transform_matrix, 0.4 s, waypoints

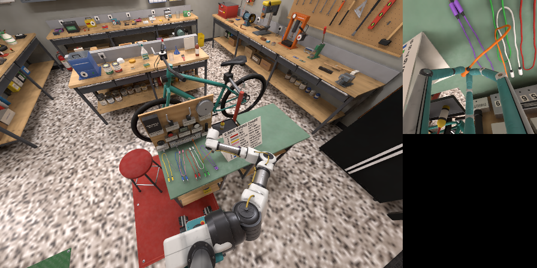R 567 -290 121, 18 -9 -98, 71 70 7, 5, tips 0 -19 198, 4 1 200, -4 1 200. Base. Camera 11 -31 1166, 57 -17 -80, -30 -95 -1
matrix: -0.678 0.712 0.184 0.567 0.710 0.699 -0.088 -0.290 -0.191 0.071 -0.979 0.121; gripper: 0.005; thumb: 0.000 -0.019 0.198; index: 0.004 0.001 0.200; middle: -0.004 0.001 0.200
base: 0.000 0.000 0.000

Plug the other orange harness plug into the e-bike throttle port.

matrix: -0.919 0.039 0.393 0.641 0.088 0.990 0.107 -0.255 -0.385 0.133 -0.913 0.071; gripper: 0.023; thumb: 0.000 -0.002 0.193; index: -0.022 -0.013 0.187; middle: 0.022 -0.013 0.186
